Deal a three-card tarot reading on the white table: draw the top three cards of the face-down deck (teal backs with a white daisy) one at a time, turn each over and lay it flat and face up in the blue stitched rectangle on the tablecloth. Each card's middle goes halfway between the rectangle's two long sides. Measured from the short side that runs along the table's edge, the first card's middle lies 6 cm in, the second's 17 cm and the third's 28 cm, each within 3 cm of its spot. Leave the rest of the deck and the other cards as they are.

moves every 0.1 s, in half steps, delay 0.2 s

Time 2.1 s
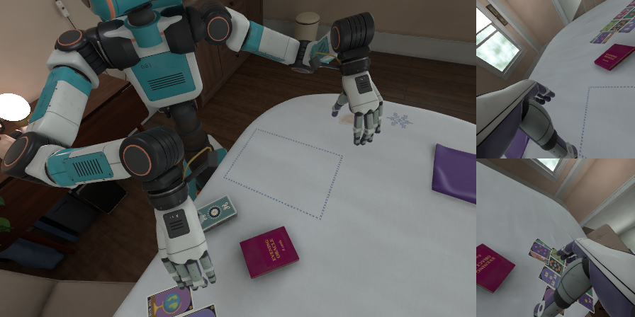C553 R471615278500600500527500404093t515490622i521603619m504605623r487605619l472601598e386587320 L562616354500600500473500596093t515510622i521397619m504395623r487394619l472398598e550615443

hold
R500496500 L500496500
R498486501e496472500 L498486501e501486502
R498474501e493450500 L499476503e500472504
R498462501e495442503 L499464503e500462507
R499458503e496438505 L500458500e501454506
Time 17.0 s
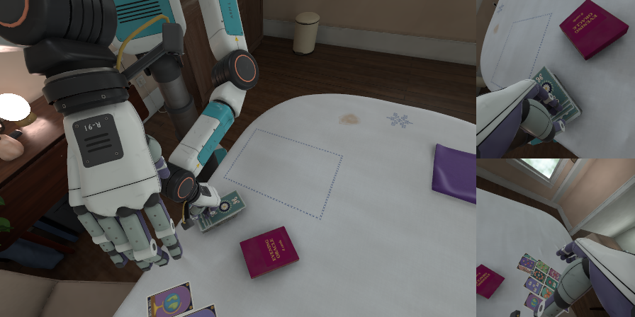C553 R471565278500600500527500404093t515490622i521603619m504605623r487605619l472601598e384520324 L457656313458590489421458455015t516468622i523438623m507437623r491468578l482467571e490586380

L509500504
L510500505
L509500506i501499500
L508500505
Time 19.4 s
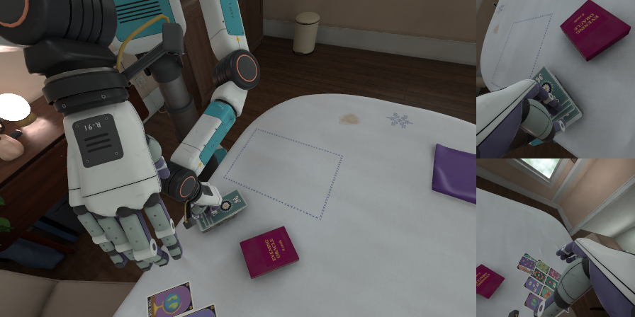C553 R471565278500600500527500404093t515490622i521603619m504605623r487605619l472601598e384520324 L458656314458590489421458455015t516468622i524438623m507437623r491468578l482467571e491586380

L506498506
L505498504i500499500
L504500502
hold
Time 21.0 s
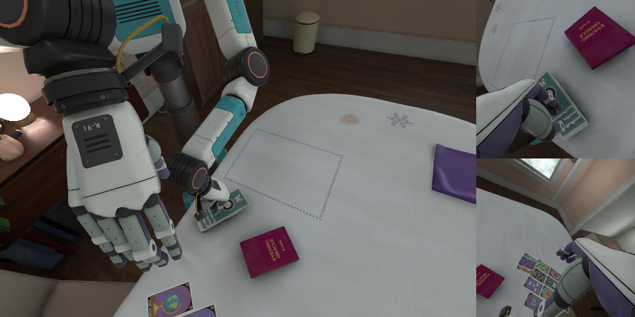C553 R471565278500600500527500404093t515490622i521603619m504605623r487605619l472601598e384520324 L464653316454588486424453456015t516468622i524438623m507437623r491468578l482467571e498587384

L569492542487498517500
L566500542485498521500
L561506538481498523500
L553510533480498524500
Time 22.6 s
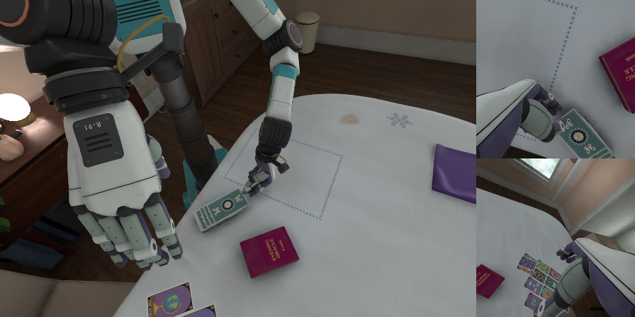C553 R471565278500600500527500404093t515490622i521603619m504605623r487605619l472601598e384521324 L493658331427556460451417473015t516468622i524438623m507437623r491468578l482467571e527590423

L483502492
hold
hold
hold
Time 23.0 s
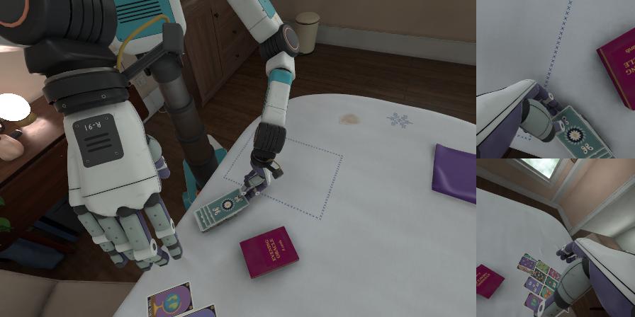C553 R471565278500600500527500404093t515490622i521603619m504605623r487605619l472601598e384521324 L489660329427556460451417473015t516468622i524438623m507437623r491468578l482467571e524592421

hold
Lt499498500i500502500m500502500
Lt499495500i500506499m500505500
Lm500505500
Lt500495500i500505499m500506500
Lt500496500i500505499m500506500
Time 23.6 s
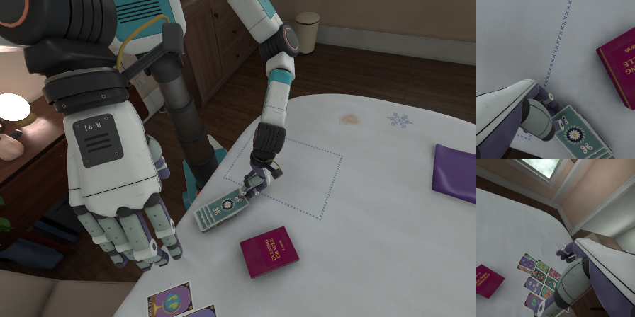C553 R471565278500600500527500404093t515490622i521603619m504605623r487605619l472601598e384521324 L489660329427556460451417473008t515464622i524441622m507441623r491468578l482467571e524592420

Lt500496500i500504499m500506500
Lt500499500i500502500m500502500
Lt501495498m499501499l501500499
Lt501490495i499503499m499503497r500501496l501501497
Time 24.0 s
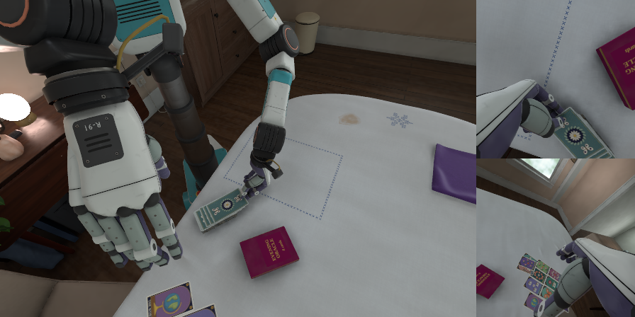C553 R471565278500600500527500404093t515490622i521603619m504605623r487605619l472601598e384521324 L489660329427556460451417473000t515461623i524446621m507447623r491468578l482467571e524592420

Lt502487495i498505499m499505497l502501496
L500498500t501489495r500501496l502501496
L497486499i499506498m500506498r500501496l502500496
L497472499r500501496l501501496e512490497
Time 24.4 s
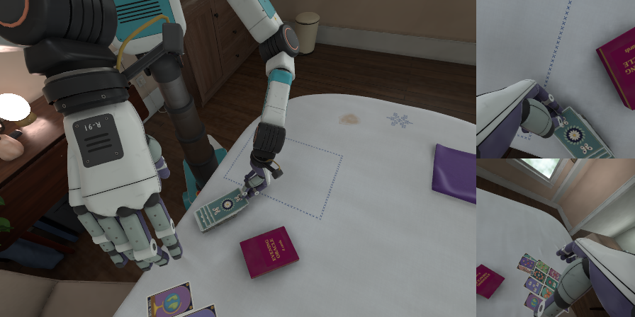C553 R471565278500600500527500404093t515490622i521603619m504605623r487605619l472601598e384521324 L489660329427556460451417473000t515459621i523446621m506447622r491469576l482468567e524592420

L493460497501500497500r500501496l501501496
L490452495502500496500r500501496l501501496
L486448492505500492500r500501496l501500497
L482442490505500490500r500501496l500500497
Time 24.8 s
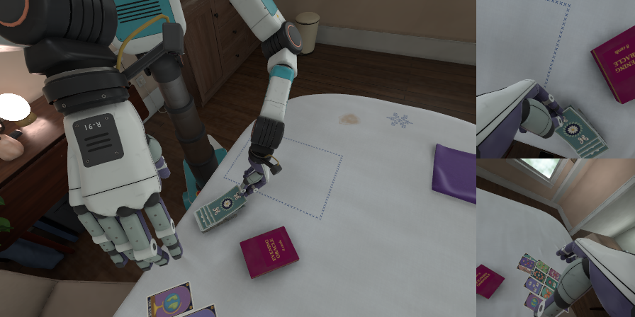C553 R471565278500600500527500404093t515490622i521603619m504605623r487605619l472601598e384520324 L488653329428557461450418473000t515459621i524448620m507448623r491470571l483470562e526590420

L480438491505500490500r500501496
L484442493507500489500i499503499r500500496l500499498
L491464496
L496488498r500500497
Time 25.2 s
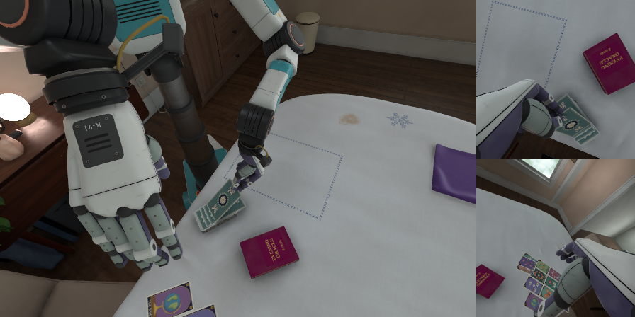C553 R471565278500600500527500404093t515490622i521603619m504605623r487605619l472601598e384521324 L485641327433564463444423470000t515459621i524448620m507448623r492472567l483470558e527588416

hold
hold
L500492504493512493500
L502486511486524485500
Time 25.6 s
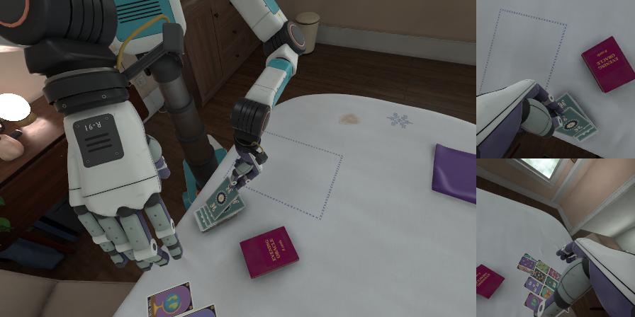C553 R471565278500600500527500404093t515490622i521603619m504605623r487605619l472601598e384521324 L484638326434566464442425469000t515459621i524447621m507448623r492472565l483469556e527587414

L503484512482528483500
L504486514482528483500
L504486514483526484500e525482517
L504486514483526484500
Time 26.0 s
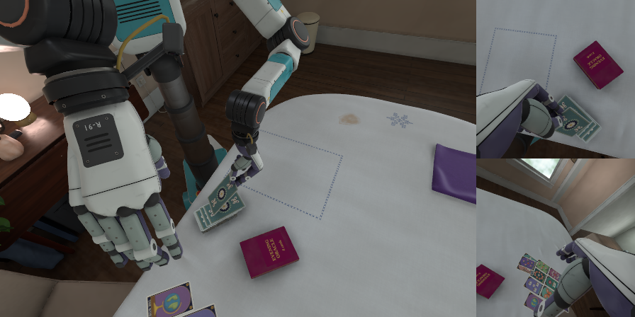C553 R471565278500600500527500404093t515490622i521603619m504605623r487605619l472601598e384521324 L484635329435569468431429487000t515459621i524447621m507448623r492472565l483469556e530586416

L504486514482526483500
L503488517482528483500
L503490517483528484500
L505492516483526484500
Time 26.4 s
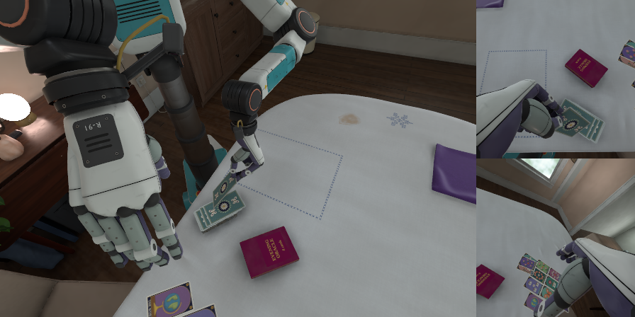C553 R471565278500600500527500404093t515490622i521603619m504605623r487605619l472601598e384520324 L485633332438573471422439512000t515459621i524447621m507448623r492472565l483469556e535582420

L505494516483526484500
L504494518482526483500
L504494518482526483500
L505496520483526484500
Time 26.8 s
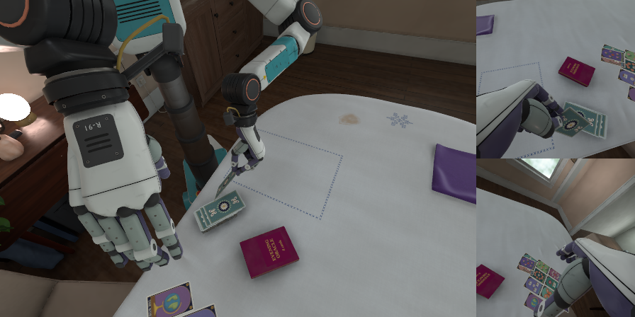C553 R471565278500600500527500404093t515490622i521603619m504605623r487605619l472601598e384520324 L487631335442577474420452536000t515459621i524447621m507448622r492472565l483469556e539579425

L506496522483526484500
L506496522482528483500
L505498523484528482500
L505498523483526484500e519474523
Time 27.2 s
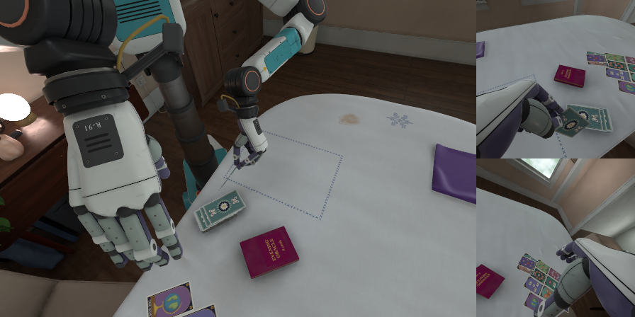C553 R471565278500600500527500404093t515490622i521603619m504605623r487605619l472601598e384520324 L488630340447581475424469558000t515459621i524447621m507448622r492472565l483469556e543575432

L505496523483526484500
L508496524482526483500
L506498525482526483500
L506500525483528484500
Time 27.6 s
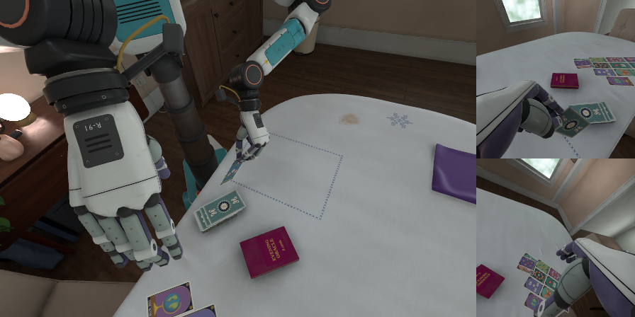C553 R471565278500600500527500404093t515490622i521603619m504605623r487605619l472601598e384521324 L490630345453585475436487575000t515459621i524447621m507448622r492472565l483469556e547570438

L505498523483528484500
L508498524482526483500
L508500524482526483500
L506502525483526484500
